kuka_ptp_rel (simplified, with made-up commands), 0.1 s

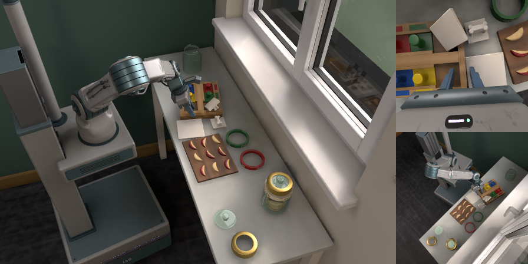R joints 77 47 84 141 90 -52 92, 443 -85 45, 35 -15 -93, -40 -92 0, 36. Torso joints 395. Base. Camera -58 -1118 1079, 32 63 -71, 89 -46 -1

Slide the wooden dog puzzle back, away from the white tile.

PTP_REL {A1 -0.17, A2 0.04, A3 -0.14, A4 -0.03, A5 -0.10, A6 -0.02, A7 0.11}
